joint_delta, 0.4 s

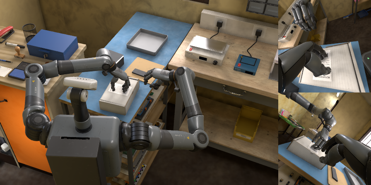R joints 14 63 9 107 127 -72 -52, 522 -248 1017, 16 55 -82, 22 79 57, 18, tips 17 30 124, 25 64 124, 6 64 124, -14 64 121. L joints 94 40 -78 97 106 -62 -4, 524 -83 970, -11 18 -98, -18 96 20, 39, tips 17 -18 123, 26 -75 124, 6 -74 124, -15 -75 121. Torso joints 582. Base. Camera -854 -300 2282, 72 6 -69, 6 -100 -2

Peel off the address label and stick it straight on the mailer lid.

R502500498499499500500501t500500500i500499500m500500500r500500500 L502468498484491502516503t500500500i500500500m500493502r500500500 B500500500
